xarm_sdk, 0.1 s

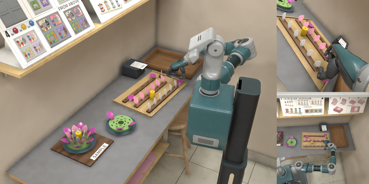R 294 -587 72, 7 6 -100, 98 16 8, 29, tips 16 17 107, 16 78 107, 6 43 74, -10 40 66, -21 39 60. Base. Camera -10 1113 1125, 25 -79 -56, -95 -30 0
arm.set_servo_cartesian([294.2, -587.2, 71.7, 175.5, -2.9, 99.4])
arm.set_gripper_position(256)
arm.move_thumb(15.5, 16.7, 106.6)
arm.move_index(16.1, 77.9, 107.1)
arm.move_middle(6.3, 43.3, 74.4)
arm.move_ring(-10.0, 40.3, 65.8)
arm.move_little(-21.5, 38.9, 59.7)
base.move(0.0, 0.0, 0.0)

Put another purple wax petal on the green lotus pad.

arm.set_servo_cartesian([277.9, -633.3, 71.0, 175.1, 0.0, 98.9])
arm.set_gripper_position(257)
arm.move_thumb(15.6, 16.3, 106.4)
arm.move_index(16.1, 78.0, 107.1)
arm.move_middle(6.3, 43.1, 74.5)
arm.move_ring(-10.0, 40.4, 65.9)
arm.move_little(-21.3, 38.9, 59.8)
base.move(-0.1, 0.0, 0.0)
